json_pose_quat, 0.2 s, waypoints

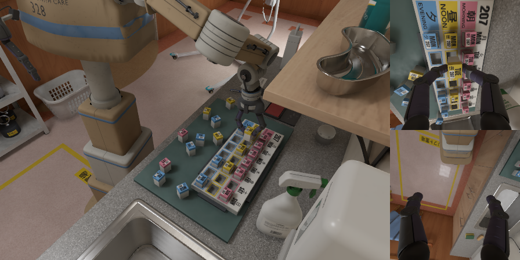R 284 -12 1274, 0 0 -100, 0 100 0, 126, tips 0 -74 146, 0 74 147. L 8 624 1014, 4 14 -99, 23 96 14, 21, tips 0 18 145, 0 -19 146. Base. Camera 671 660 1640, -67 -25 -70, -35 94 1
{"right": {"position": [0.284, -0.012, 1.274], "rotation": [0.001, 0.000, -1.000, 0.001], "gripper": 0.126, "thumb": [0.000, -0.074, 0.146], "index": [0.000, 0.074, 0.147]}, "left": {"position": [0.008, 0.624, 1.014], "rotation": [0.010, 0.118, 0.990, 0.071], "gripper": 0.021, "thumb": [0.000, 0.018, 0.145], "index": [0.000, -0.019, 0.146]}, "base": [0.000, 0.000, 0.000]}

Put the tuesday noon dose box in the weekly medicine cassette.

{"right": {"rotation": [0.000, 0.000, -1.000, 0.001]}, "left": {"position": [0.009, 0.624, 0.997], "rotation": [0.008, 0.120, 0.990, 0.072], "gripper": 0.006, "thumb": [0.000, 0.011, 0.143], "index": [0.000, -0.007, 0.142]}}
